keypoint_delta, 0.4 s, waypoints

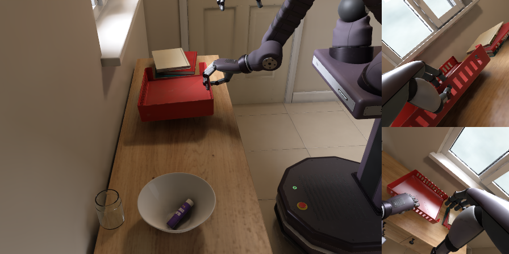R 168 337 1232, 0 100 0, -100 0 -4, 114, tips 15 -24 137, 21 109 141, 4 109 141, -13 110 136, -28 111 118. L 64 599 1125, -45 89 12, 81 46 -37, 0, tips 21 -55 131, 26 -70 144, 4 -57 144, -12 -52 137, -27 -54 122. Camera 694, -2 57 82, 100 3 0

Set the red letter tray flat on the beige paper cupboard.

R500500500 L501553503495497499496497499t496481488i499513497m501512494r501508496l499504497
